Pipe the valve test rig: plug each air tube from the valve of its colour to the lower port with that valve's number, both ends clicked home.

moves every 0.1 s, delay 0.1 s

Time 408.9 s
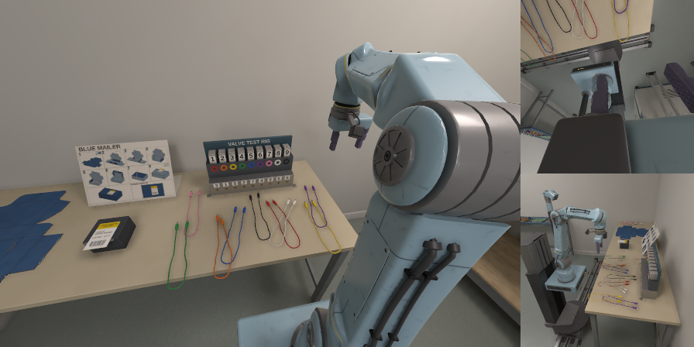C537 R553563365500600500598500517072e541521285

hold
B500505500
B500518500
B500534500
B500544500
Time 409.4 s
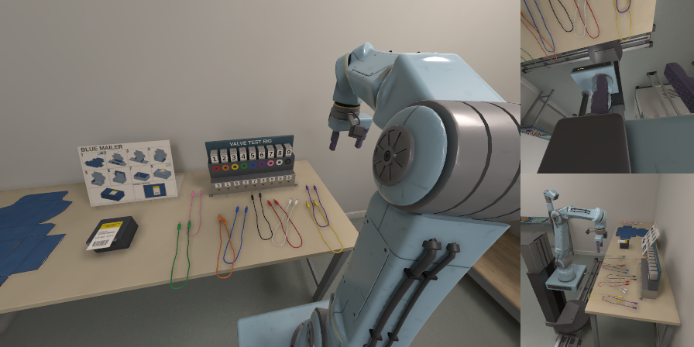C537 R553564365499600500598501517072e543521286

B500547500
B500540500
B500526499
hold
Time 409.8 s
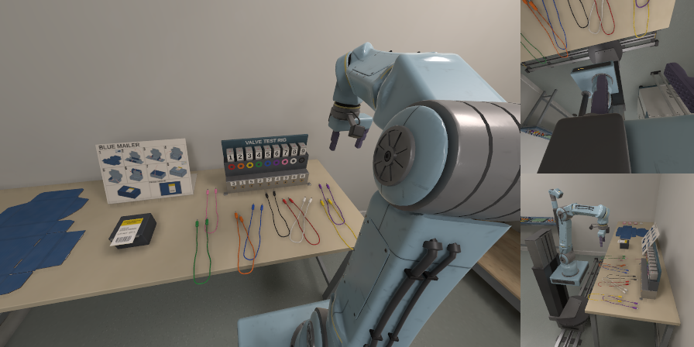C537 R553563365500600501598500517072e543521286

hold
hold
hold
hold
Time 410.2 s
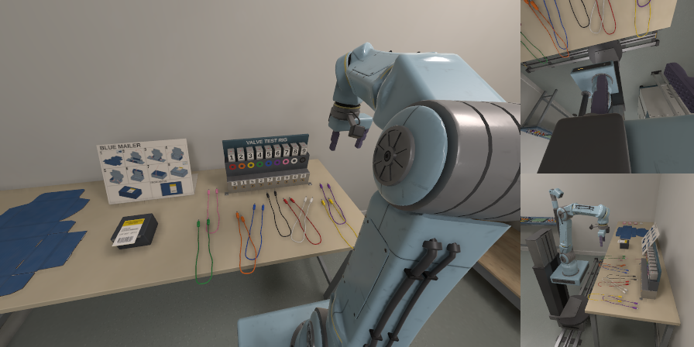C537 R553563365500600500598500517072e541521285

hold
R492510504501501500460
R484522508502502500460
R477533511502502500460
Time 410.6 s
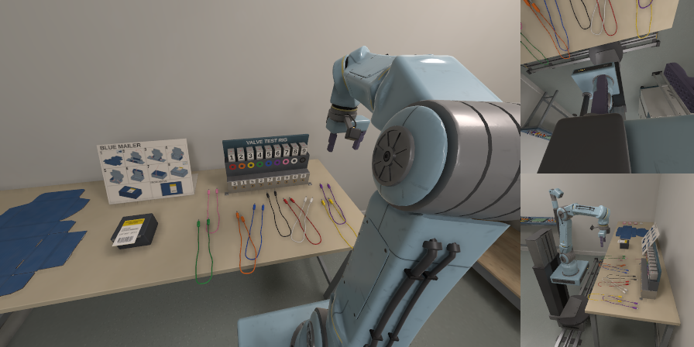C537 R550566366499600501599500516069e541521286

R473538513503503500461
R470541515504504500500
R470541515504503500500
R470541514503503500500
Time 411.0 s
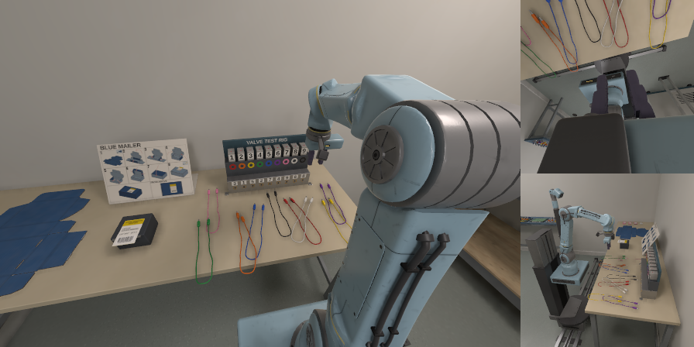C537 R539583372500600506599500512026e539521288

R470541514503504500500
R469541514504504500500
R471540515504503500500
R470542515504503500500
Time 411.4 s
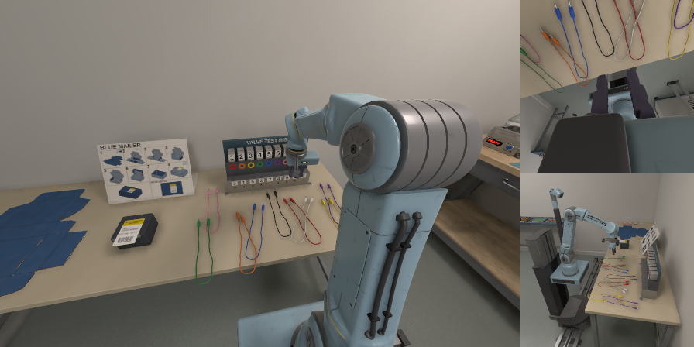C537 R526601378500599511600499506026e537523296

R470542515504503500500
R469542514504504500500
R470541514503504500500
R470542514503503500500
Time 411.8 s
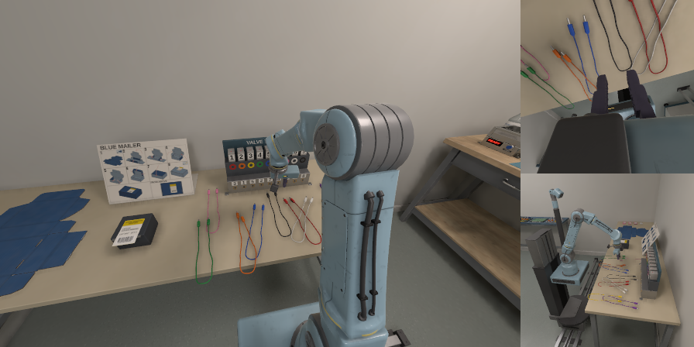C537 R513619384501599516600499501026e532527307

R470541514504503500500
R471540514504504500500
R470541515504504500500
R471541515504503500500
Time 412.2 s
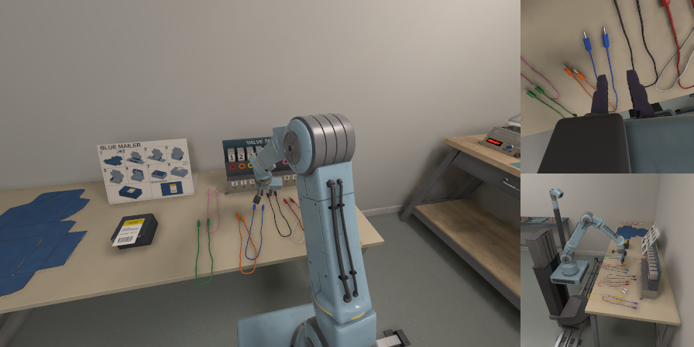C537 R500637390502598520600499495026e523535320

R471540513504503500500
R475536512503503500500
R480528510502502500500
R490514505
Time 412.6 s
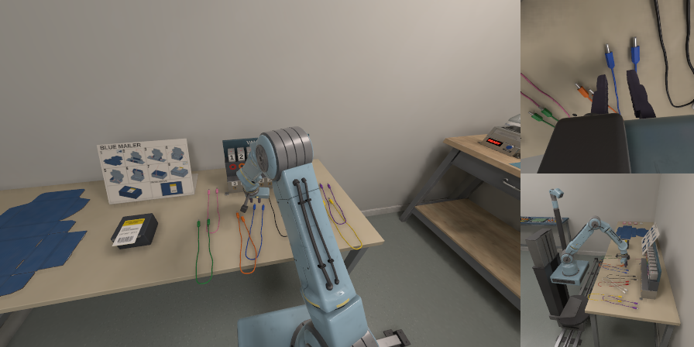C537 R489653396503597525600499491026e510546330

R497504501
hold
hold
hold
R500500500
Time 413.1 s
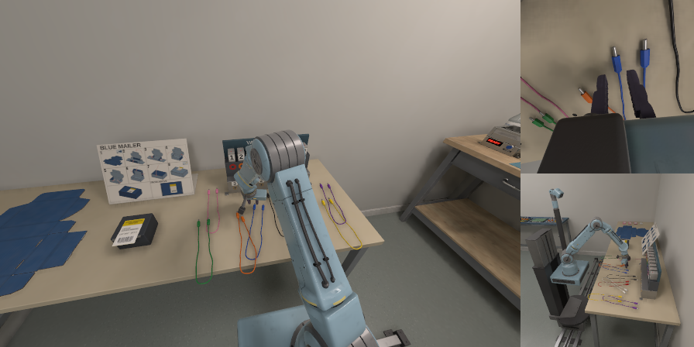C537 R487655397503597525600499491026e507549332

R501507501
R503520503500499501500
R505526503500498501500
R505522501
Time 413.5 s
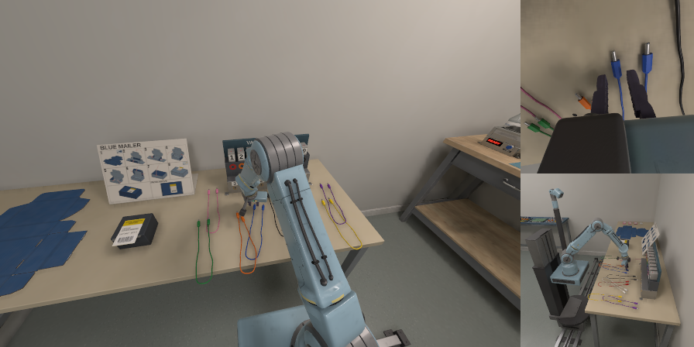C537 R488661398502597525600500492026e507551334

R503513500
R502506500
hold
hold
R501501500500500500474
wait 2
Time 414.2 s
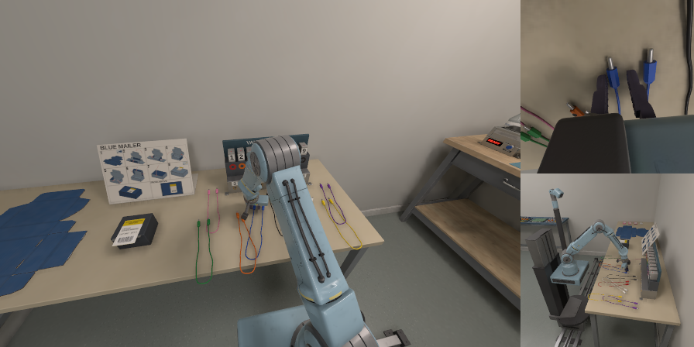C537 R489665398501597526600501493026e507554337

hold
hold
hold
hold
hold
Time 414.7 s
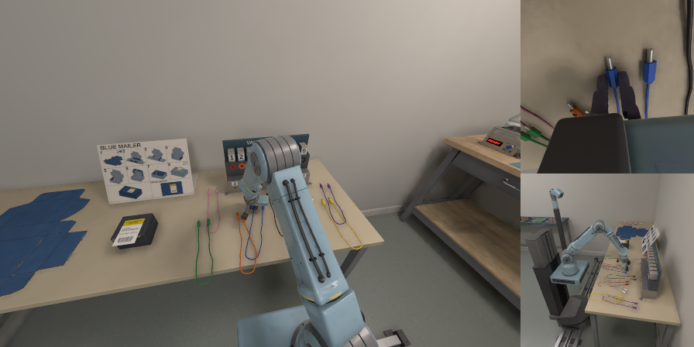C537 R489665398501597526600501493012e507554337

hold
hold
R501495500500500500500
R501485499500499500500
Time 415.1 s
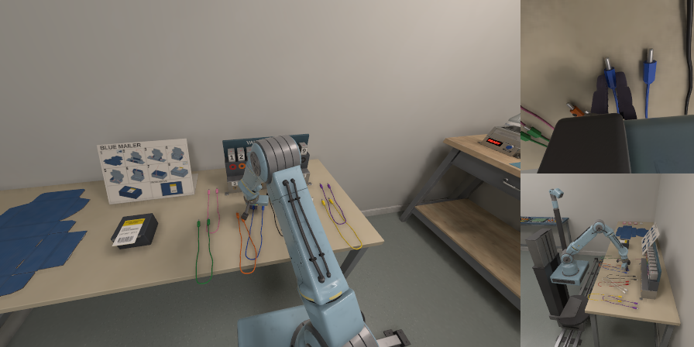C537 R489665398501597526600501493011e507554337

R500479508500495500500
R501482524500489500500
R501488538500486500500
R501492541501486500500
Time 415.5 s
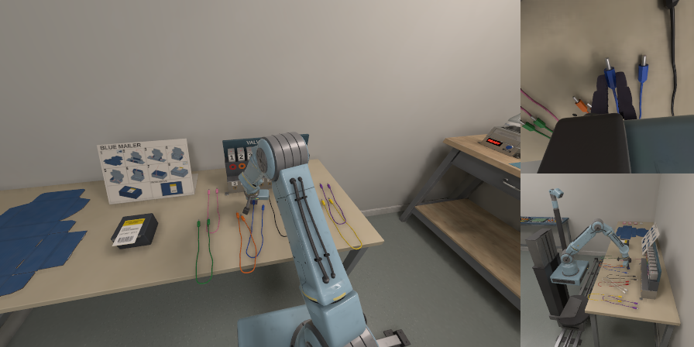C537 R489658402499597526600500501011e512552337

R499497536501489501500
R498502530
R498504519500499500500
R498502508
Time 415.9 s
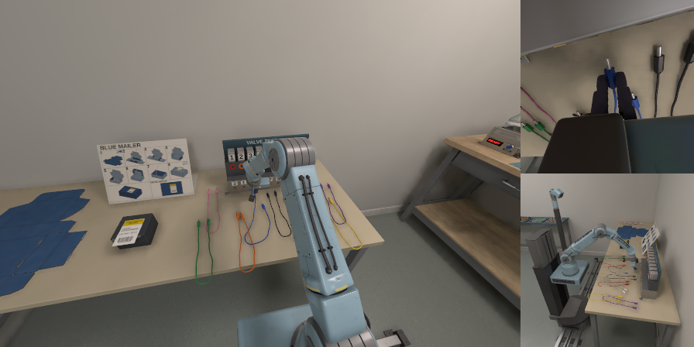C537 R489657418495597526599501516011e518559346

hold
hold
hold
hold
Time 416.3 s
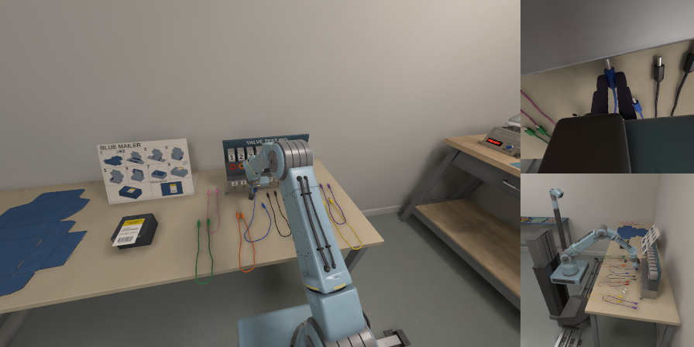C537 R488657420495596526599501516011e517561347

hold
hold
hold
R499500503
R498500506
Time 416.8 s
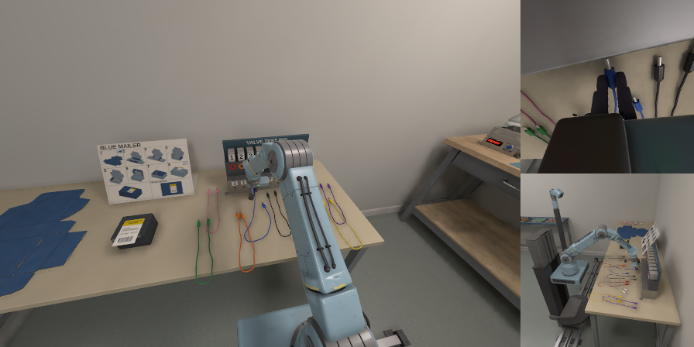C537 R488657420495596526599501516011e517561347

R497500507
R498500507
R499501508
R499501508
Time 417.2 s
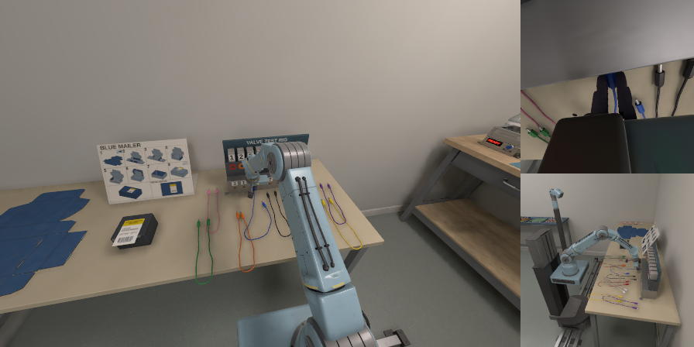C537 R487657423495597526599501516011e517563349

R499500506
R499500504501499500500
hold
hold
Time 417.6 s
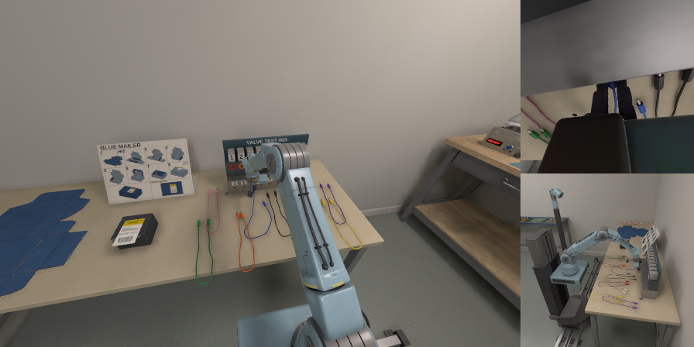C537 R487657425495597526599500516011e516564350

hold
hold
hold
hold
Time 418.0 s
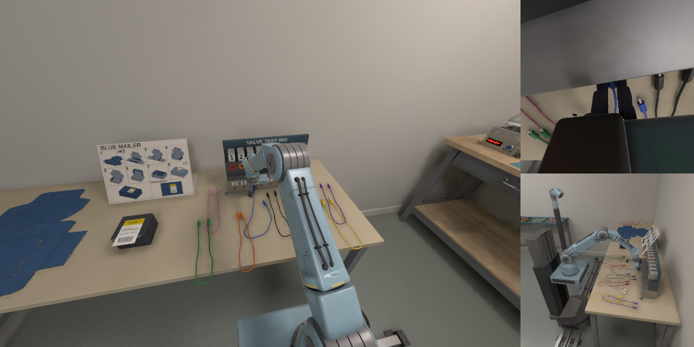C537 R487657425495597526599500516011e516564350

hold
hold
hold
hold
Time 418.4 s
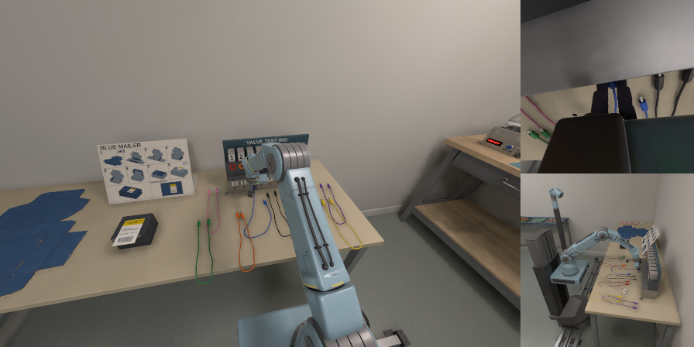C537 R487657425495597526599500516011e516564350

hold
hold
hold
hold
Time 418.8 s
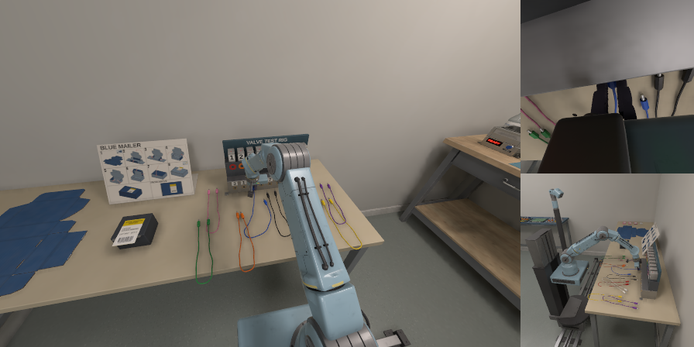C537 R487657425495597526599500516011e516564350

hold
hold
hold
hold
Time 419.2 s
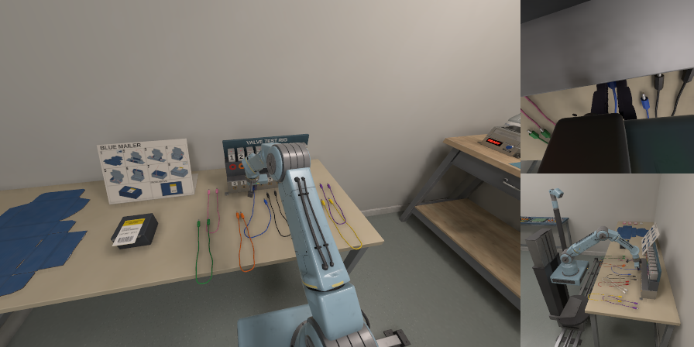C537 R487657425495597526599500516011e516564350

hold
hold
hold
hold
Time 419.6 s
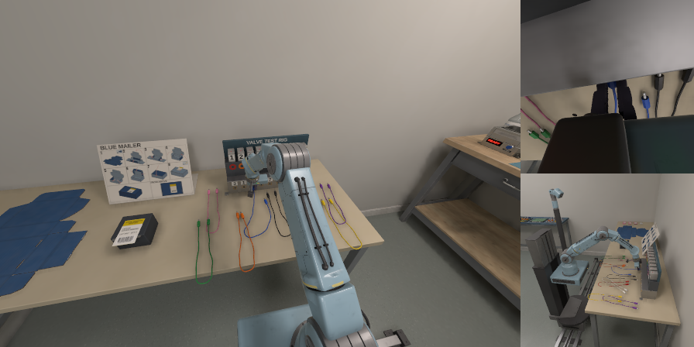C537 R487657425495597526599500516011e516564350

hold
hold
R498500508
R498500512
R497500516
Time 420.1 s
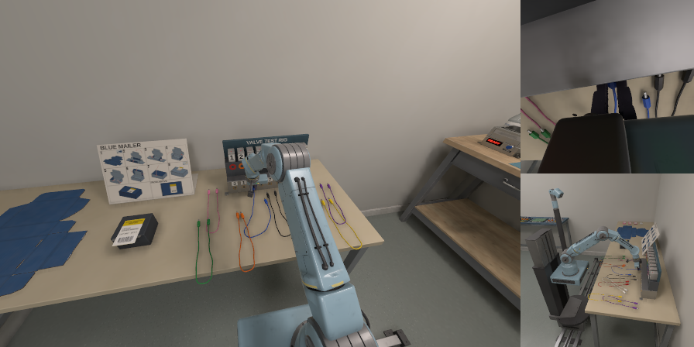C537 R487657425495597525599500516011e516565350

R497500517
R497500517
R497500517
hold
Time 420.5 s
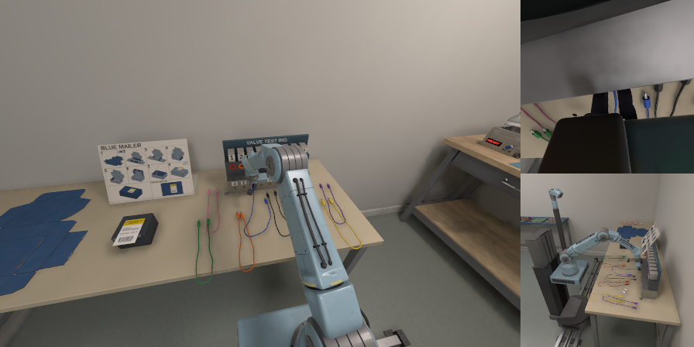C537 R487657427496597522599500516012e516567352

hold
R498500508
R500500500
R500500498
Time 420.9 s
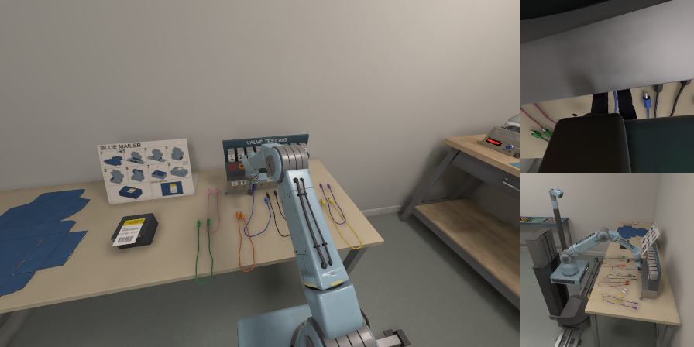C537 R487657426496597524599500516011e516567351

hold
hold
R500499498500500500514
hold
hold
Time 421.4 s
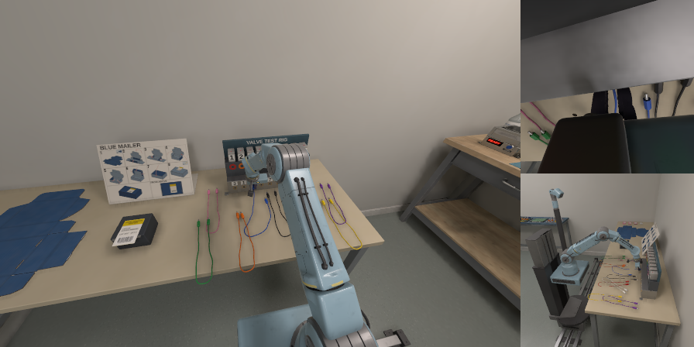C537 R487657426495596526599501517013e517565350

hold
R500499499
R501490495
R505481489500498500500
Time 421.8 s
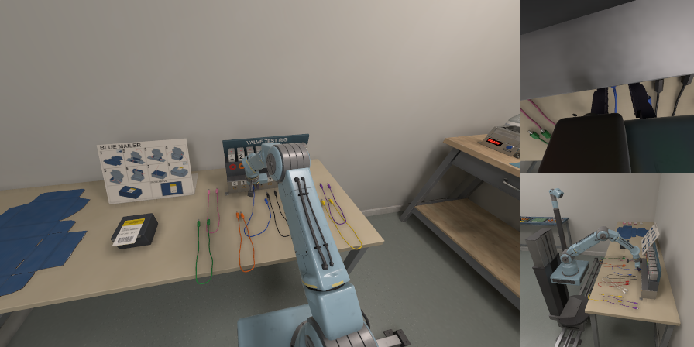C537 R487657425495596526599501517026e517565350

R519484484500492500500e525479490
R534495483500485500500e538482493
R542502483499482500500e543486495
R542503482499481500500
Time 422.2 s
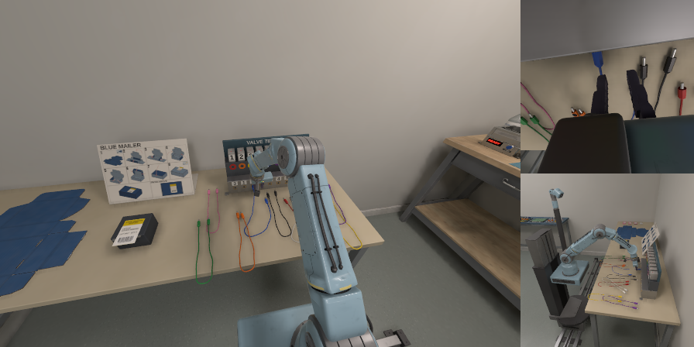C537 R495652419492596526596500528026e525557346

R542504482500482500500
R543505482500482500500
R541504483500482500500
R541504483500482500500
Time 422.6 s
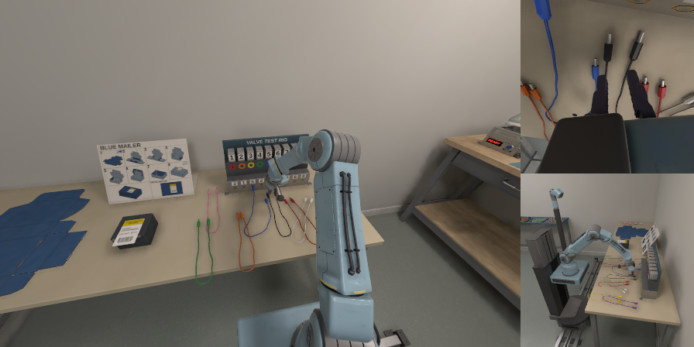C537 R513654412486596522585500553026e544553343

R538504484500484500500
R532503487499487500500
R518502492499492500500
R507501497
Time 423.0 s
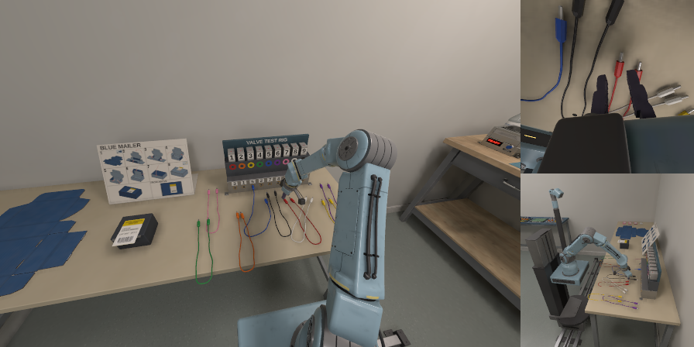C537 R529655405482597518570500572026e561552340

hold
hold
R499502502500507500492
R498503503500513500500
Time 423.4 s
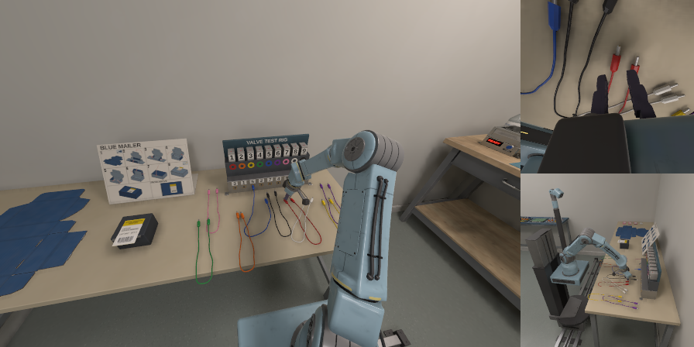C537 R530655404481597517568500574026e563553339

R498503503500515500500
R499503503500515500500
R498504503500515500500
R498505503500515500500
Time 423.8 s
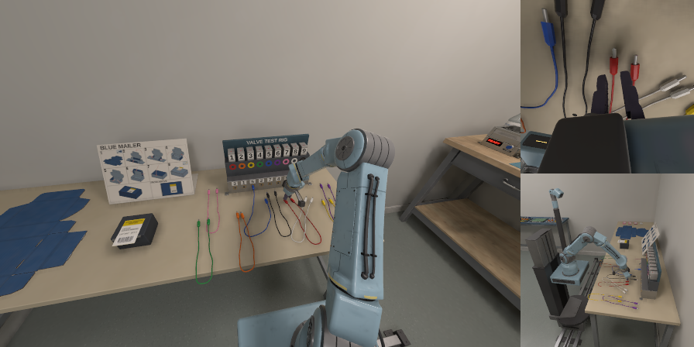C537 R530657406485597521581500558018e557552340

R499508502500512500500
R499513502500508500500
R499516501500504500500
R500516500
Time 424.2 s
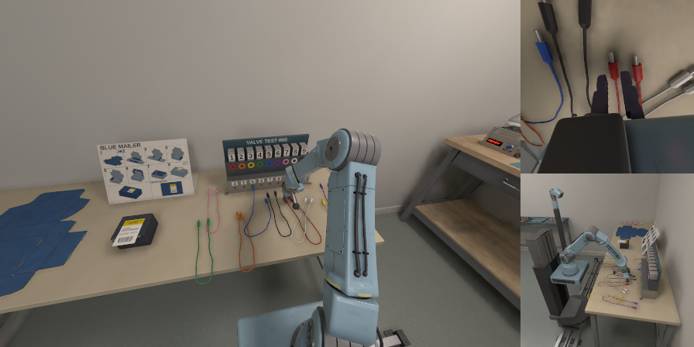C537 R529660407488597523590501543018e551552342

R501511500
R501506501
hold
hold
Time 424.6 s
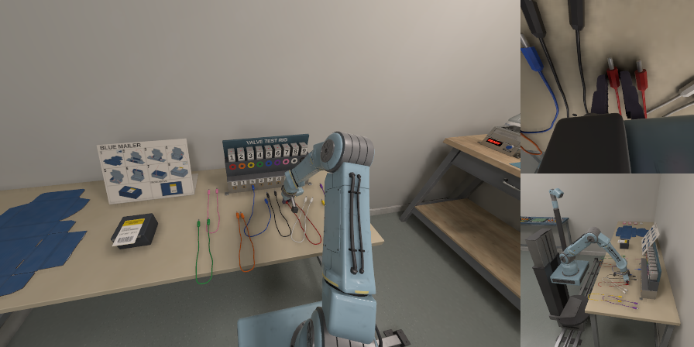C537 R529665407489597523591501542018e551555344

R500501500500500500483
hold
hold
hold
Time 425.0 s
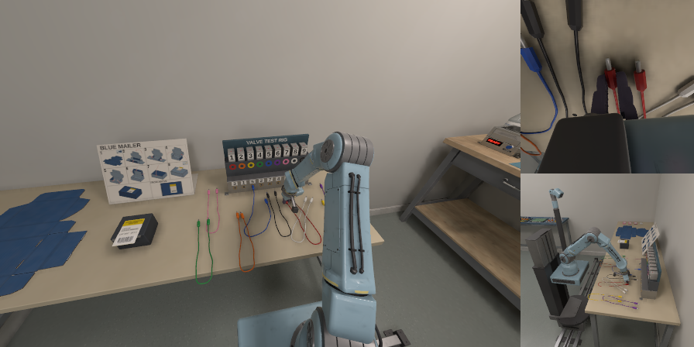C537 R530665407489597524591500542012e550555345

hold
hold
R500499499
R498489497500501500500
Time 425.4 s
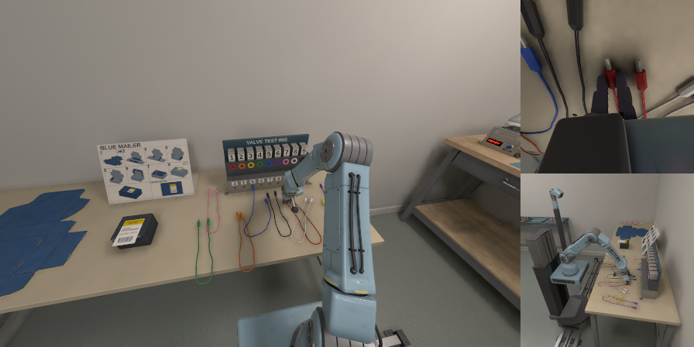C537 R529665407489597524591500542011e550555344

R494478496
R479473498500503500500
R464475503500505500500
R455479506500506500500
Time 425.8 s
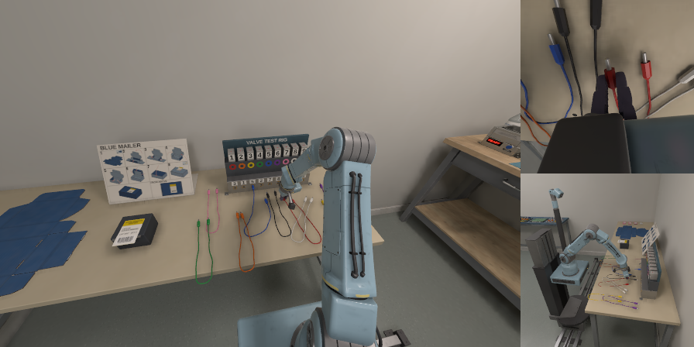C537 R523656406489596524592501538011e547550341

R453483507500507500500
R450490508500507500500
R450497507500507500500
R451504507501507500500
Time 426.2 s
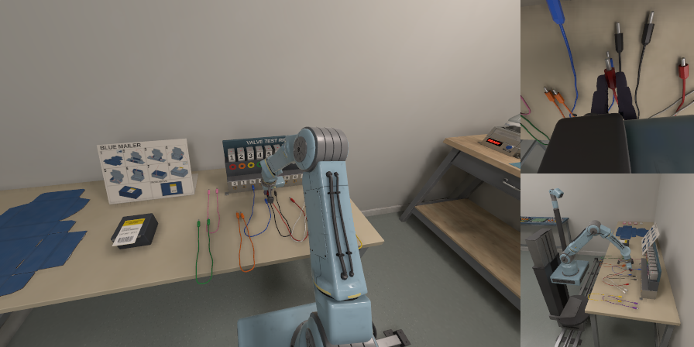C537 R503651409492597525596501529011e532549339

R451507507501507500500
R452511508500506500500e466519508
R458513511500506500500e471521510
R472512516e480521511
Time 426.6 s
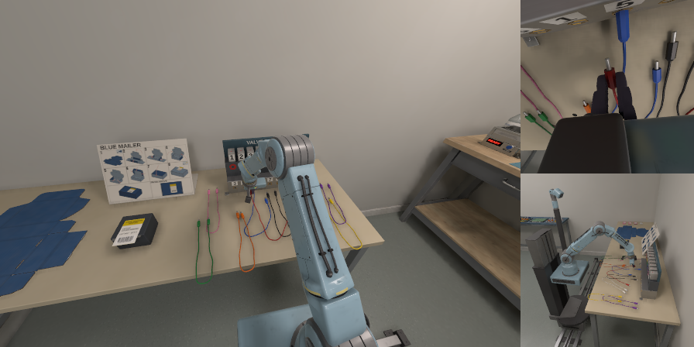C537 R482654412494597526598501519011e515555342

R485509518
R496505513
hold
hold
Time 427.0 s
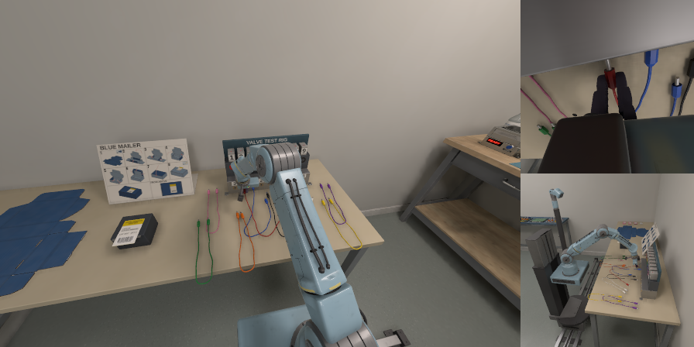C537 R476657418495597526599501517011e509563346

hold
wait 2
R500500503
R500500505
R499501506
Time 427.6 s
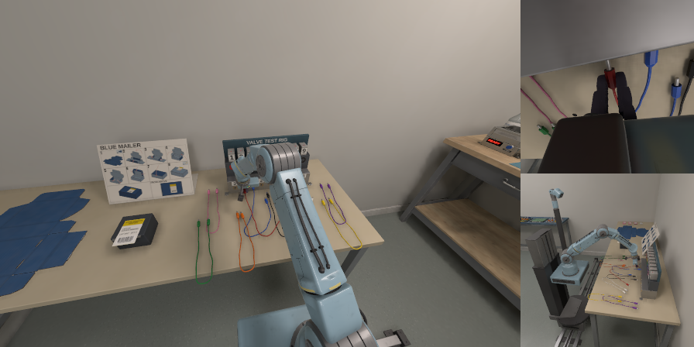C537 R476657419495596526599501517011e510563346

R499500507
R498500511
R498500515
R497500518501500500500
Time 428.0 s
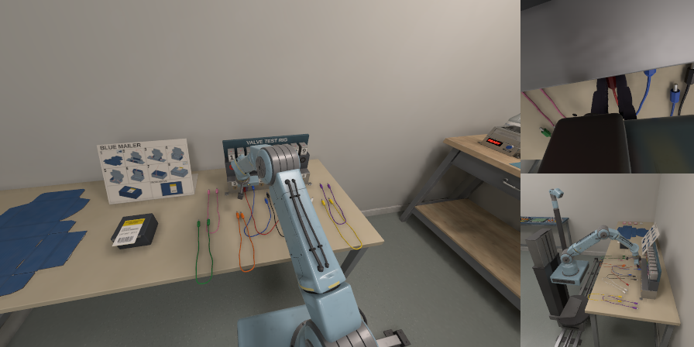C537 R476657422495597525599501517011e509565348

R496500520
R497501520
R498500515
R499500507
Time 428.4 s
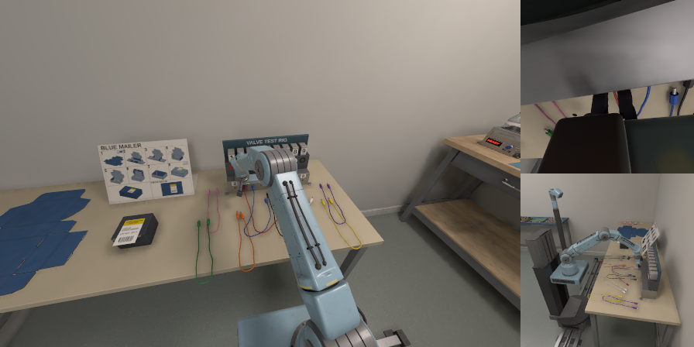C537 R475657425496597523599500516011e508569351

R501500499
R501500497
hold
hold
